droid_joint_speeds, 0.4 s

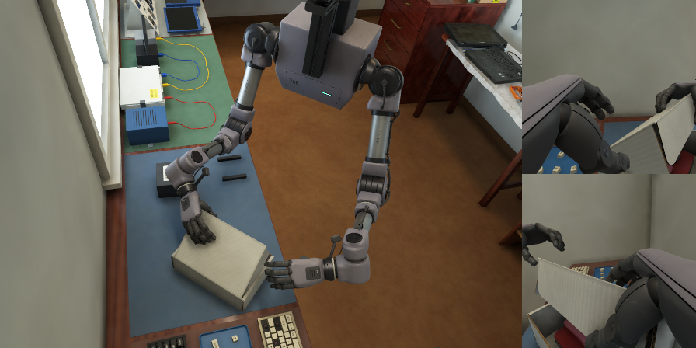R joints 19 0 93 56 -69 -9, 583 -74 920, -2 74 -67, 90 31 31, 73, tips 16 3 125, 24 90 126, 5 91 125, -15 92 121, -37 89 109. L joints 30 16 80 83 -73 -27, 616 168 965, -1 -75 -66, -76 43 -48, 60, tips 15 -9 125, 24 -84 126, 5 -84 125, -14 -84 121, -36 -84 110. Torso joints 461. Base. Camera 1163 325 1989, -61 -27 -75, -48 88 7

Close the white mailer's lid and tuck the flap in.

[-0.14, 0.04, -0.03, 0.22, 0.19, -0.31, 0.73, 0.004, 0.059, -0.009, -0.003, -0.029, -0.001, 0.000, -0.015, -0.002, 0.001, -0.006, 0.001, 0.001, -0.004, 0.001, -0.07, 0.26, 0.21, 0.22, -0.02, 0.15, 0.38, 0.000, 0.000, 0.000, 0.000, 0.000, 0.000, 0.000, 0.000, 0.000, 0.000, 0.000, 0.000, 0.000, 0.000, 0.000, -0.001, 0.000, 0.000, 0.000]
